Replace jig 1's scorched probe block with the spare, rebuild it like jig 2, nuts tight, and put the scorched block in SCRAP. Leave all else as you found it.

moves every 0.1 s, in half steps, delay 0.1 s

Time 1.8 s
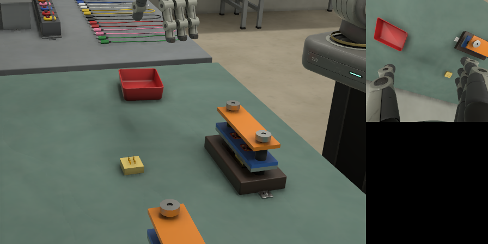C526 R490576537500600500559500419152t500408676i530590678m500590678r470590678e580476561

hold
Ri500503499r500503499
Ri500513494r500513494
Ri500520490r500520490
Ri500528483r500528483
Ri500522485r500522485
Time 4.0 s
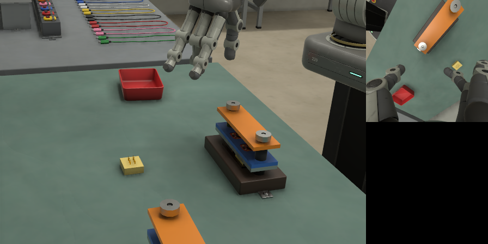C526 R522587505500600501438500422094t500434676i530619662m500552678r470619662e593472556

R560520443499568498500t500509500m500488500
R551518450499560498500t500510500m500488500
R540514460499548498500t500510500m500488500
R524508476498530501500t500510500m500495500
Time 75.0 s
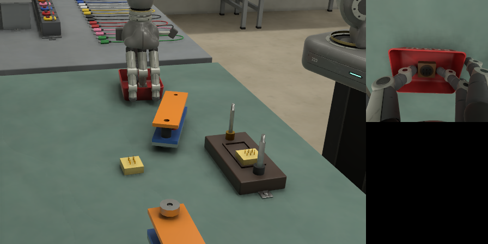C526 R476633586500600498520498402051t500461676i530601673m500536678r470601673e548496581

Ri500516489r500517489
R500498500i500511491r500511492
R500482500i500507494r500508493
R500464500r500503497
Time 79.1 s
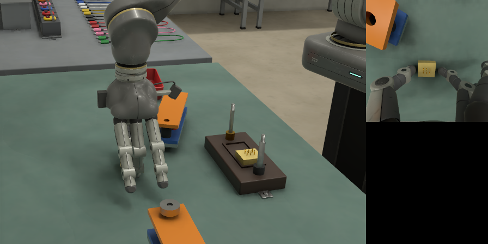C526 R480633480501600498532498405056t500460676i530625657m500538678r470625657e545510532

hold
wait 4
Rt500505500m500495500
hold
Rm500495500
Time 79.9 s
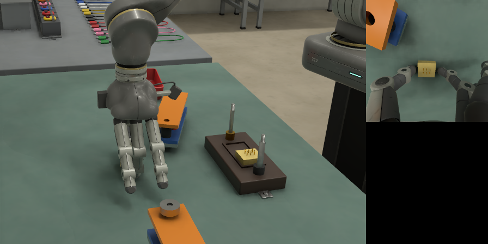C526 R480633480501600498532498405052t500461676i530625657m500536678r470625657e545510532

Rt500504500m500495500
Rt500504500m500495500
Rt500504500m500495500
Rt500501500m500499500
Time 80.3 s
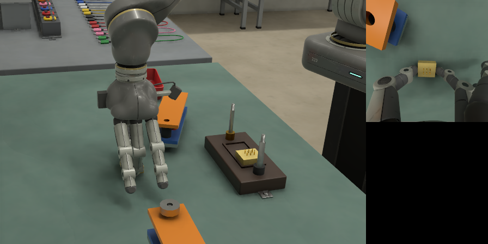C526 R480633480501600498532498405042t500466676i530625657m500531678r470625657e545510532

Rt500503499i500498502m500493498r500498502
Rt500508498i500495504m500487496r500493506
Rt500511497i500493506m500482494
Rt500511497i500492506m500483495r500492506
Rt500512497i500492506m500483495r500492506
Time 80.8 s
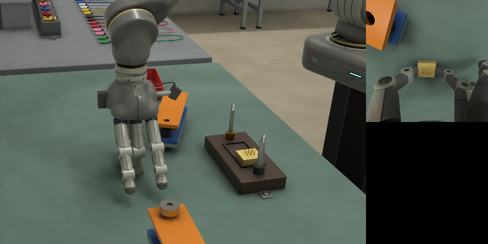C526 R480634480501600498532498405039t500467675i530619661m500529677r470619662e545510532

R500492500i500492506r500492506
R500482500i500492505r500492505
R503462500500498500500i500492505r500492505
R508436501500494500500i500492505r500492505
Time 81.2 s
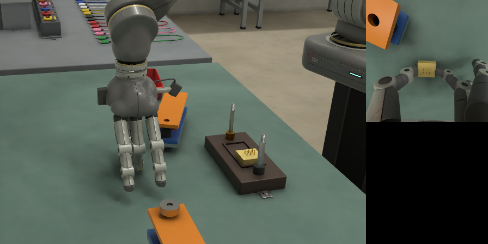C526 R480631480501600498532498405038t500467675i530610668m500529677r470609669e545509532

R523422506502482499500i500492504r500492505
R541422510502466499500i500492504r500492504
R559432515500452500500i500493504
R577448520500440500500
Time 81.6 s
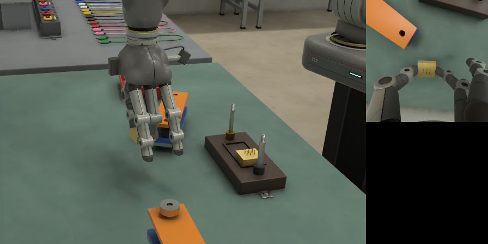C526 R487614481501600498550498413038t500467675i530600673m500529677r470599674e552500537

R588466522502432499500i500495503r500496502
R593480521502426499500
R594492523502424499500
R596498523502424499500
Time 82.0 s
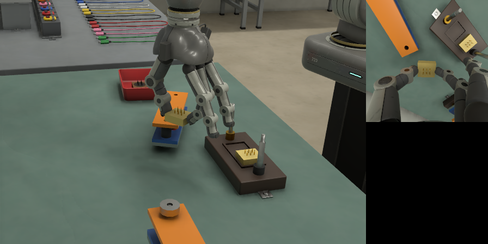C526 R506607486501600499587499451038t500467675i530595676m500529677r470595676e563487546

R596502523500424497500
R594504523500424497500
R585518521502430499500
R573542517502442499500
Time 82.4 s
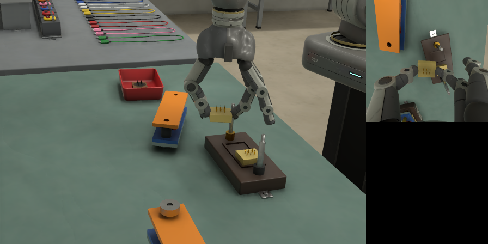C526 R527608491501600500600499508038t500467675i530595676m500529677r470595677e574480553

R548558510500462497500
R519558503499484498500
R506548501
R500534500
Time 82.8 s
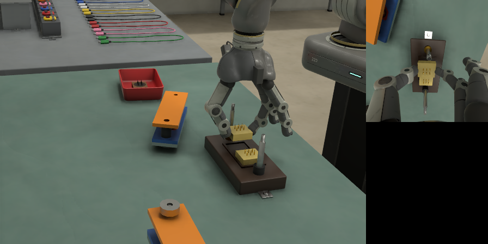C526 R536620493501600500595499531038t500467675i530595676m500529677r470594677e573480552

R500518500
R500508500
hold
hold
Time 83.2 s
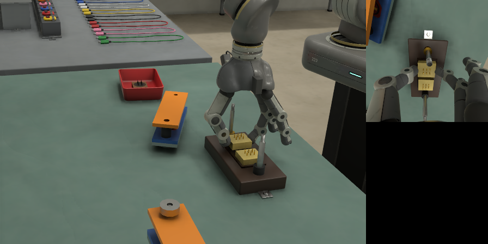C526 R536624493502600500595498531038t500467675i530595676m500529677r470594677e569482551

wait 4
R500502500501500502500
R502506499
R502510499503500500500
R500510500
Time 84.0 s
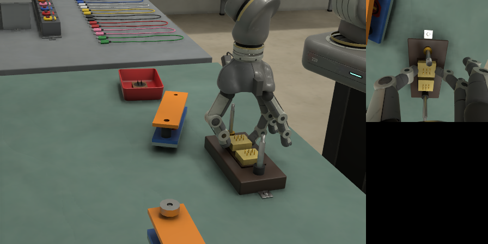C526 R536625493501600501595499531038t500467675i530595676m500529677r470594677e569483550

hold
hold
R500502503
hold
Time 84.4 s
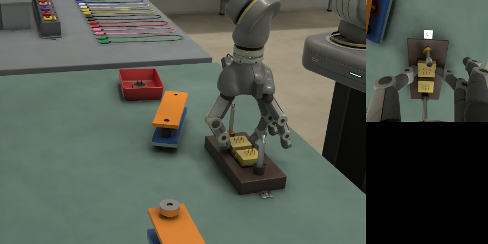C526 R536626493501600502595499531038t500467675i530595676m500529677r470594677e569483549

hold
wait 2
R500494503
R500490503
R500492500
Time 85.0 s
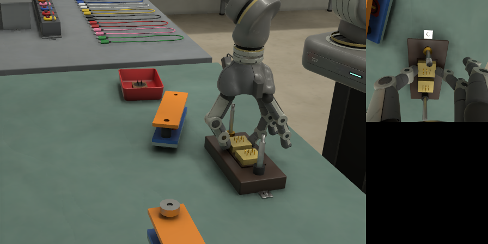C526 R536625493501600502595499531038t500467675i530595676m500529677r470594677e569483549

hold
hold
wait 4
R500502500
R500506500498502501500
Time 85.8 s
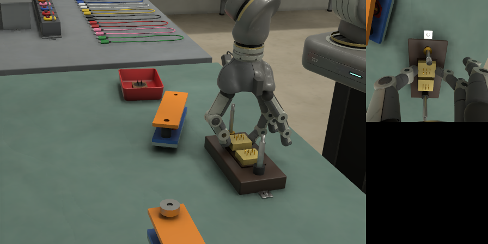C526 R536624493501600502595499531038t500467675i530595676m500529677r470594677e570483550

R500508500
R503508500
hold
R500502500
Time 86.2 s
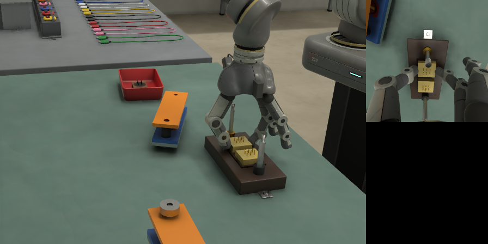C526 R536626493500600501595499530038t500467675i530595676m500529678r470594677e569483549

hold
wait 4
Rt500506499m500492498
Rt500499500m500499500
Rt500498500m500501500
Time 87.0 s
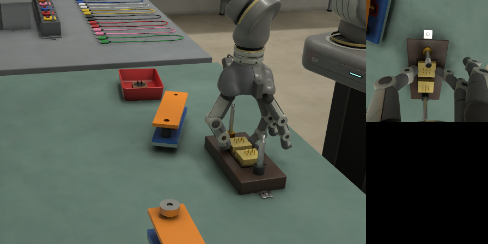C526 R536626493500600501595499530039t500467676i530595676m500529678r470594677e569483549

Rt500497500m500503500
Rt500497500m500504500
Rt500494500i500509496m500507500r500509496
Rt500496500i500517491m500506500r500517491
Rt500497500i500520488r500517490
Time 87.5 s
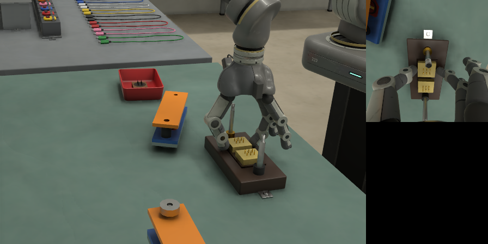C526 R536626493500600501595499530048t500463676i530596676m500534678r470596676e569483549

Ri500519487r500514490
Rt500499500i500513490r500513491
R500494500i500509493r500512491
R500484500i500505496r500509493
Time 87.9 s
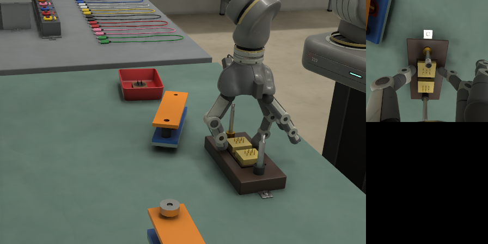C526 R536626493500600501595499530054t500460676i530619662m500538678r470616664e569483549

R498470501i500503497
R498458501
R494446509500502500500i500502498
R485434517500504500500i500503497
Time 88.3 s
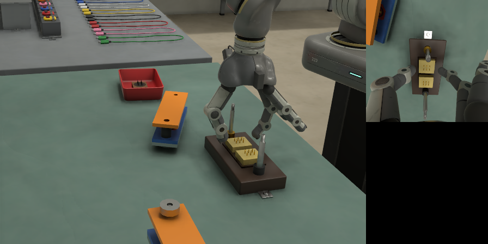C526 R536620493500600501595499530055t500460676i530622660m500538678r470624657e573481552

R477436526500508500500i500503497
R472450529500510500500i500504496
R477472526502508499500i500503497
R489490512
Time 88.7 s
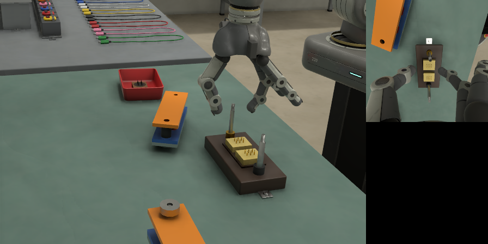C526 R531607498500600501597500525055t500460676i530621661m500538678r470624657e581476557

R497498502
R500500500500500500500i500503497
hold
R500500500
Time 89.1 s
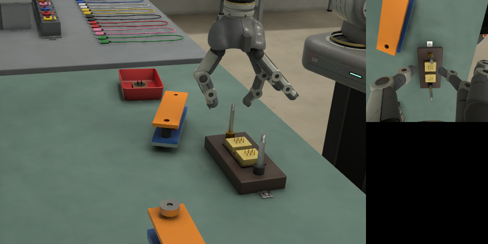C526 R530605500501600501597499523055t500460676i530620661m500538678r470624657e581476558

Rt500497501i500502498m500503501r500499501
Rt500484505i500496503m500515504r500491508
Rt500466505i500488508m500528504r500479515
Rt500455500i500479512m500543500r500476516
Rt500464497m500539496r500475513
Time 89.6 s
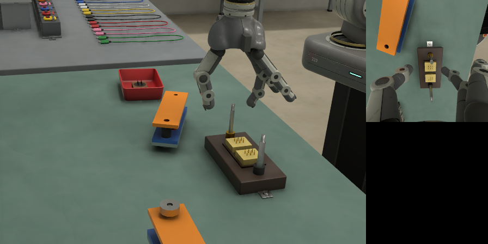C526 R530605500500600501597499523082t500446680i530611668m500552682r470616664e581476558

Rt500479496i500492503
Rt500488497i500501499r500491504
Rt500493498i500504497m500503499
Ri500506496
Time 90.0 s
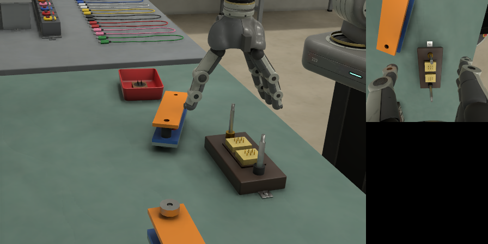C526 R530605500500600501597499523152t500412678i530590680m500590678r470592677e581476558

R491492508500502500500t500506499i500493497m500491500r500490500
R478478525500508500500t500511499i500489497m500488500r500487500
R464476542500512500500t500510499m500489500r500489500
R450486557500516500500t500509499i500495498m500489500r500489500
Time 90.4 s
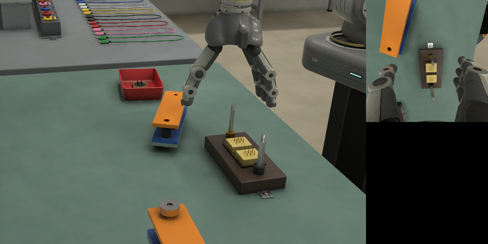C526 R528603502500600501598499521144t500415677i530581681m500582679r470582679e582475559

R441496566500520500500t500507500i500490500m500489500r500489500
R439498569498522501500t500507500i500488500m500489500r500489500
R439500569498522501500t500507500i500489500m500489500r500489500
R439502569500520500500t500507500i500490500m500489500r500489500
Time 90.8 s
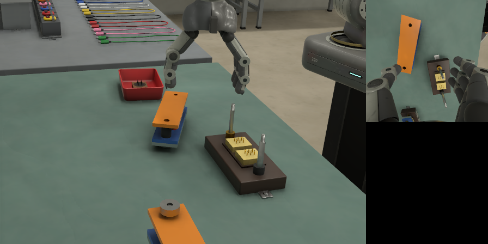C526 R515601516500600500600500506121t500424676i530570679m500569678r470569678e581475563

R442514564500520500500t500507500i500489500m500489500r500489500
R450528557501518502500t500508500i500489500m500489500r500489500
R464540542501512502500t500509500i500489500m500488500r500489500
R482542523501506502500t500510500i500489500m500489500r500489500
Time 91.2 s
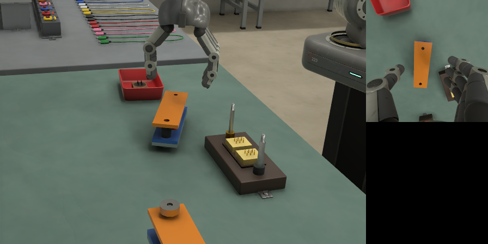C526 R503604531501600500600499491101t500432677i530557678m500556678r470556678e574478567

R494532509t500510500i500496500m500495500r500495500
R500516500t500511500i500495500m500496500r500496500
Rt500510500i500496500
Rt500510500
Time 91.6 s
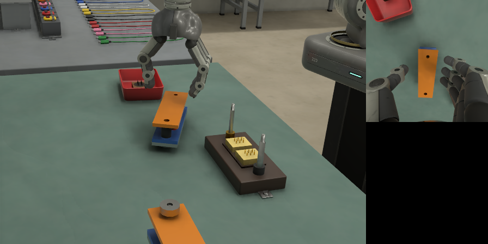C526 R500611534500600500599500488081t500442677i530549678m500547678r470547678e570480567

Rt500500499m500498500r500498500
Rt500503499i500496499m500497499r500496499
Rt500500499i500499500m500499500r500499500
Rt500506500i500498500m500498500r500498500
Rt500503500i500501500m500502500r500501500
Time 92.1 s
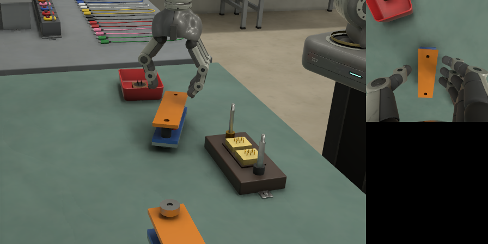C526 R500611534500600500599500488071t500449676i530544678m500543678r470544678e570480567

Ri500501500r500501500
Rt500501500
R498502487
R497508461499500498500
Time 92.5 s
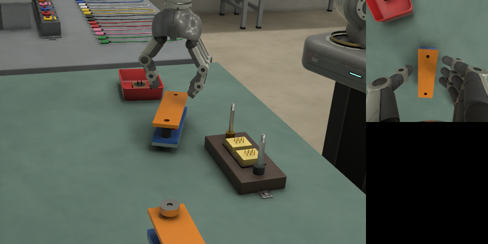C526 R500611533500600500599500488070t500452676i530544678m500545678r470544678e570480567

R494518443499500496500
R493532441e463522467
R496546456
R499560481
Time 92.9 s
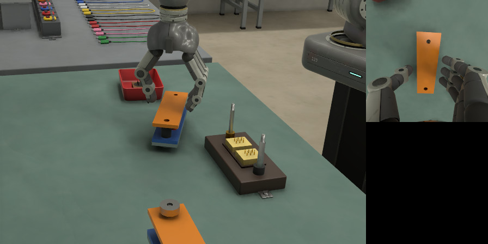C526 R499617522502600500599498488070t500452676i530545678m500545678r470545678e564484562

R500560497
R500548500
R500532500
R501522502
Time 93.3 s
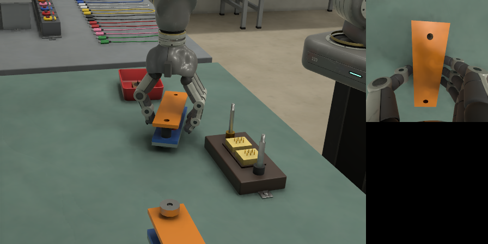C526 R499629520502600500599498488070t500452676i530545678m500545678r470545678e556489559

R501514502
R500506500
hold
hold
hold
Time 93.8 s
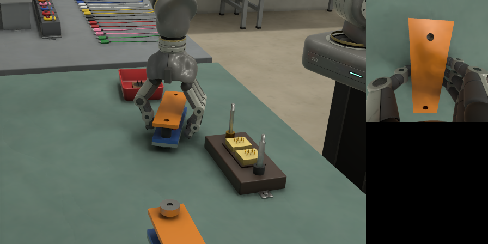C526 R499631521502600500599498488070t500452676i530545678m500545678r470545678e554490559

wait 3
R500502500t500505500i500495500m500495500r500495500
R500504500
R500504500t500505500i500495500m500495500r500495500
R500504500t500505500i500495500m500495500r500495500
Rt500505500i500495500m500495500r500495500
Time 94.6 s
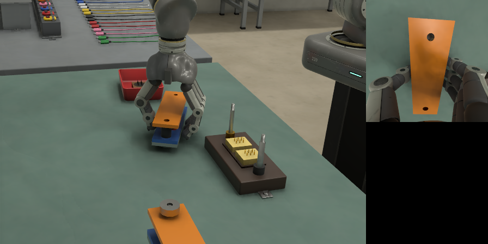C526 R499632520502600500599498488062t500456676i530540678m500541678r470540678e554491559

R500502500t500505500i500495500m500495500r500495500
Rt500505500i500495500m500495500r500495500
R500498500t500501500i500500499m500495500r500501500
R500496500t500507498i500497499m500498499r500497499
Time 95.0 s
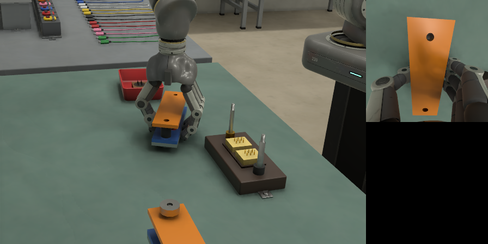C526 R499632520502600500599498488053t500460676i530536678m500536678r470536678e554491558

R500496500502500499500t500520495i500490498m500492498r500490498
R500494500t500532489i500483496m500485496r500483496
Rt500534488i500482496m500482496r500482496
R500494500t500534488i500481495m500481495r500481495
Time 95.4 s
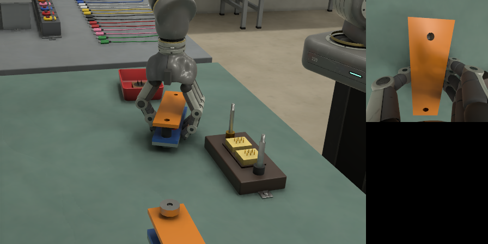C526 R499632520502600501599498488050t500462676i530536678m500536678r470535678e554491558

hold
hold
hold
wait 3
R500480500
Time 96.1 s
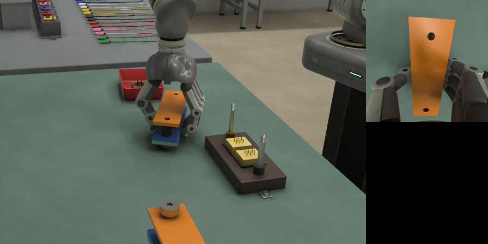C526 R499631520502600500599498488050t500463675i530535678m500535678r470535678e554491558

R502462499
R505446497
R508434494500498500500
R514430488502496499500
